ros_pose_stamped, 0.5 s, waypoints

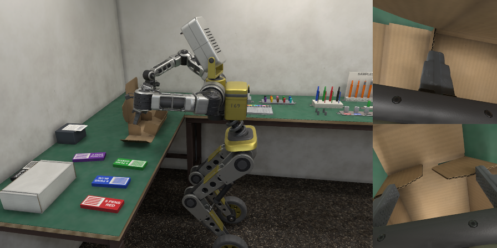R 437 -174 850, -6 0 -100, -100 0 6, 107. L 480 49 843, 39 -2 -92, -3 -100 0, 0. Base. Camera -62 1448 1432, 16 -91 -38, -99 -17 -3
right_pose: {position: {x: 0.4367, y: -0.1737, z: 0.8496}, orientation: {x: 0.706, y: -0.707, z: -0.022, w: 0.022}}
right_gripper: {position: 0.1065}
left_pose: {position: {x: 0.4796, y: 0.0489, z: 0.8433}, orientation: {x: 0.980, y: -0.016, z: 0.197, w: 0.006}}
left_gripper: {position: 0.0000}
base: {forward: 0.0000, left: 0.0000, turn_left: 0.000}

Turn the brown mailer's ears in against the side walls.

right_pose: {position: {x: 0.4534, y: -0.1745, z: 0.8352}, orientation: {x: 0.708, y: -0.707, z: -0.005, w: 0.002}}
right_gripper: {position: 0.0693}
left_pose: {position: {x: 0.4787, y: 0.0498, z: 0.8366}, orientation: {x: 0.982, y: -0.017, z: 0.189, w: 0.005}}
left_gripper: {position: 0.0013}
